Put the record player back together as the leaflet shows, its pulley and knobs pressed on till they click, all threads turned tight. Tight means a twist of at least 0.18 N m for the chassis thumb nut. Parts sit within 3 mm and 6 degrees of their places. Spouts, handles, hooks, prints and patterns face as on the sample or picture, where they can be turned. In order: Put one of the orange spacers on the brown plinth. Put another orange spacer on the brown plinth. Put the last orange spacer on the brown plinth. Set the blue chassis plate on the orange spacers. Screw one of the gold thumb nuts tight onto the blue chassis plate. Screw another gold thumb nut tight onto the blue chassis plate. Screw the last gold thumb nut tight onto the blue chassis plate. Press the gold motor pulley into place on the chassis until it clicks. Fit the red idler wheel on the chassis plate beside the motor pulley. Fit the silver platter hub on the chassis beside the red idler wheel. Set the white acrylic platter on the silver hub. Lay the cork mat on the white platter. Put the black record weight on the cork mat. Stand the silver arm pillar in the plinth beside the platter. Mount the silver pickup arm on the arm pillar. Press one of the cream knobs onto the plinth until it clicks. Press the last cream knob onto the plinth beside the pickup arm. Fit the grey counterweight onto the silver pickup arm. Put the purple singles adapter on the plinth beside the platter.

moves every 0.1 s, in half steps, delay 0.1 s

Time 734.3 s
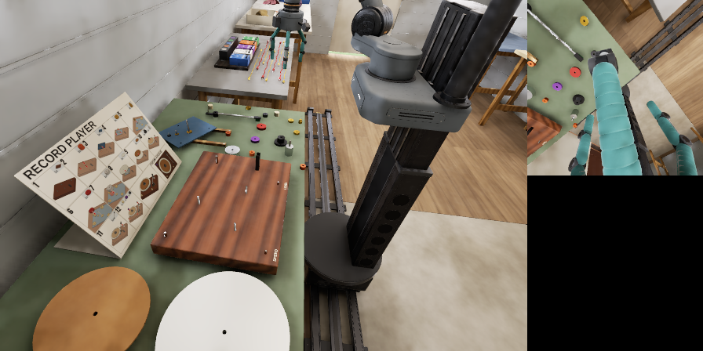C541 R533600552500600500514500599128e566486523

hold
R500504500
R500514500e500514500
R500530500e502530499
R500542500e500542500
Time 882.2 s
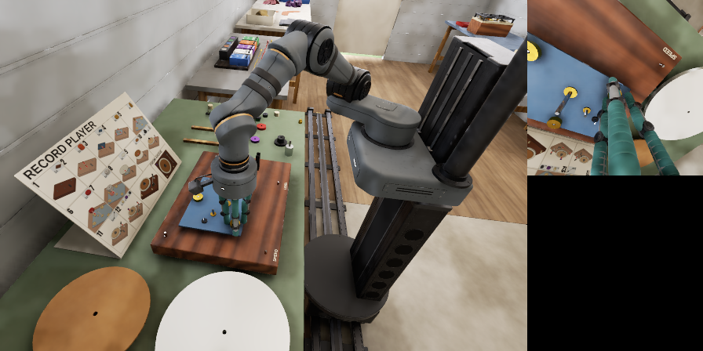C541 R490642362500600499597500477036e526541401

R500500500500388500500
R500500500500388500500
R500500500500388500500
R500500500500388500500e499498498
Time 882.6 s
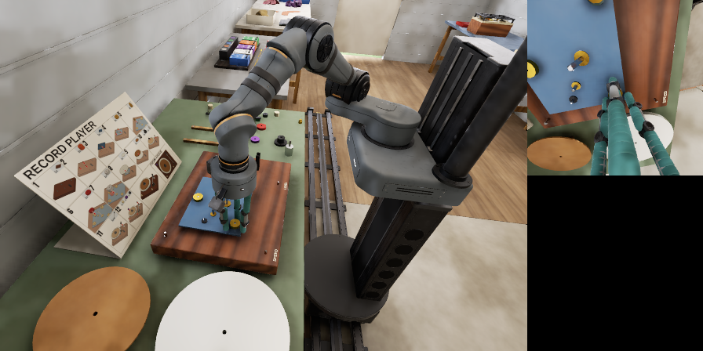C541 R490642363500600500582500557036e526540400

R500500500500388500500
R500500500500388500500
R500500500500388500500
R500500500500388500500
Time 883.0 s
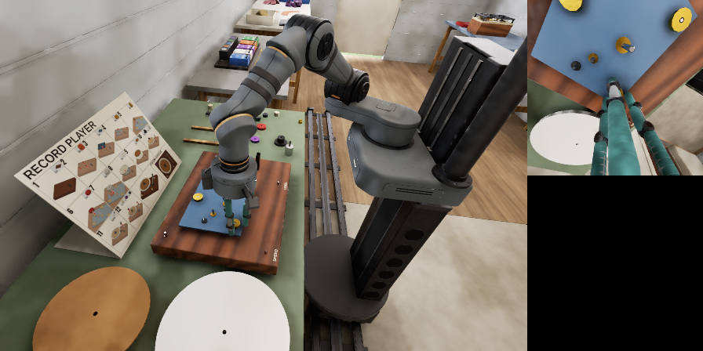C541 R489642363500600500513500599036e526539399

R500500500500390500500
R500500500500388500500e500500500
R501500502500388500500
R501500502500388500500
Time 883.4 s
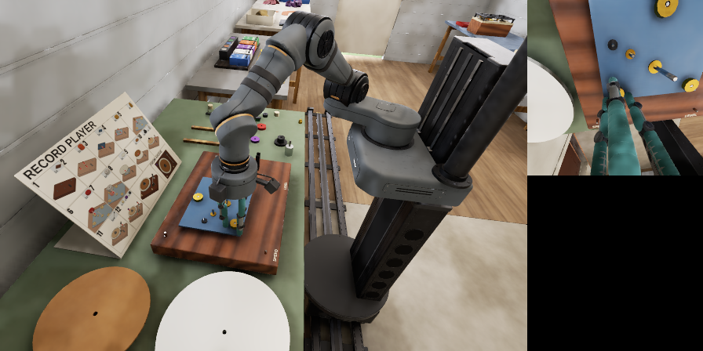C541 R490642363500600500436500577036e526538399

R500500500500388500500
R499500498502388499500
R500500500502386499500
R500500500500386500500
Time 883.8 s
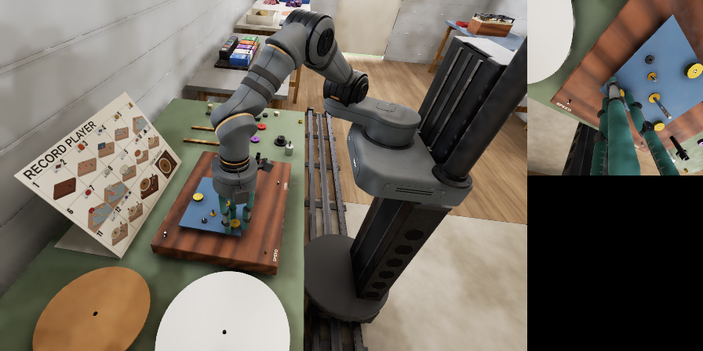C541 R489642363500600500401500515036e525537399

R500500500500388500500e500500500
R500500500500388500500
R500500500500388500500
R500500500500388500500
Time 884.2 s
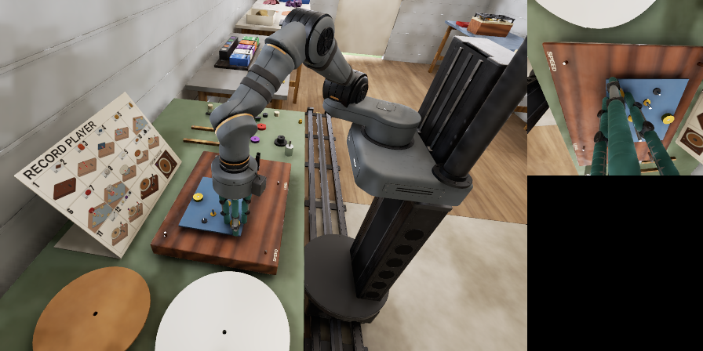C541 R490642363500600499430499428036e525536398

R500500500500388500500
R500500500500394500481
R500500500500432500500
R500500500500472500500
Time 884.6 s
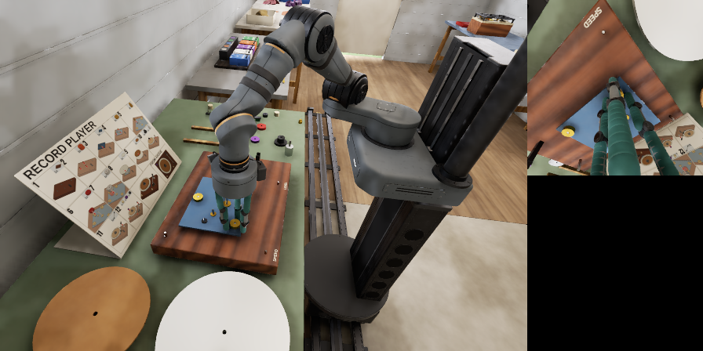C541 R490642363500600499501499400031e524535398

R500500500500492500500
hold
R504500499
hold
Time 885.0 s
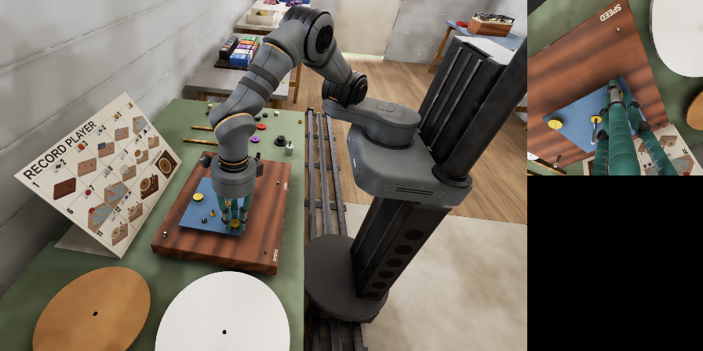C541 R489642363500600499508499400026e524535398

R504500499500508500500
R504500499500546500500e503508503
R504500499500590500500
R504500499500610500500
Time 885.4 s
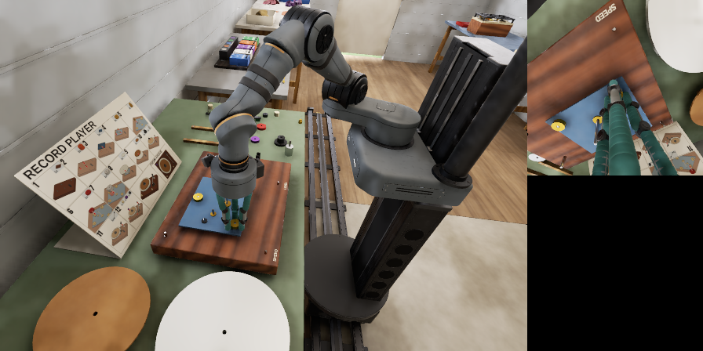C541 R489642363499600500485499401025e525536398

R504500499499614498500
R504500499499614498500
R504500499499614498500
R503500497499614498500
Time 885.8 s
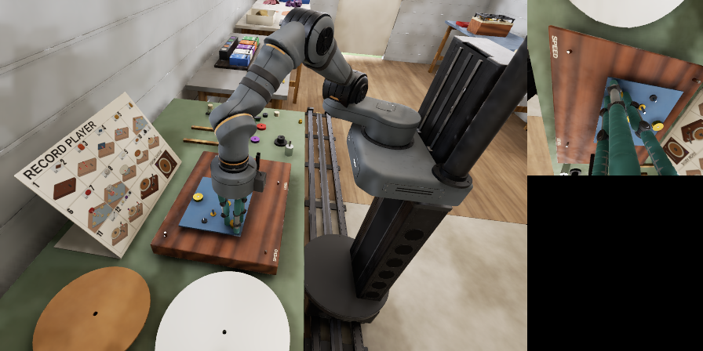C541 R489642363500600500417500444025e525537398

R505500496500616500500e506508504
R503500497500616500500
R503500497499614498500
R503500497498614501500
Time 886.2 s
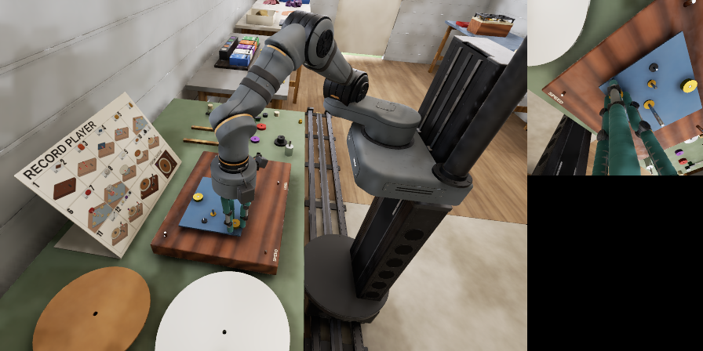C541 R489642363500600500403500524025e525538399

R503500497498614501500
R503500497498614501500
R503500497498614501500
R503500497498614501500
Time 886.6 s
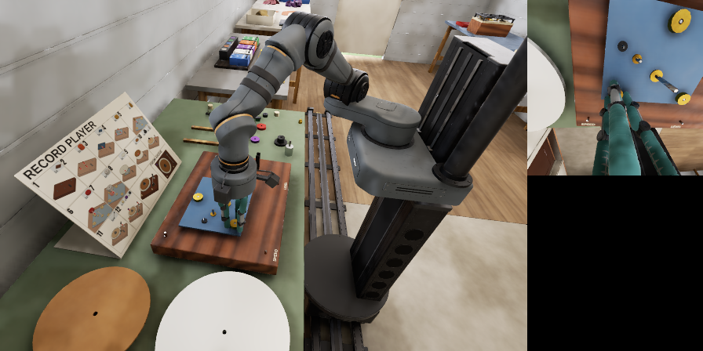C541 R489642363500600500453500588025e525538399

R503500497498614501500
R503500497500614500500e503510503
R503500497500614500500
R501500497498614501500
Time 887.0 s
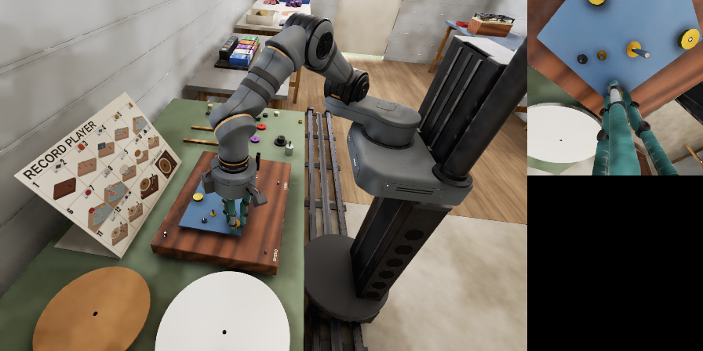C541 R489642363500600500533500594025e526540400

R501500497498614501500
R501500497500616500500
R501500497500616500500
R501500497500614500500e504510505
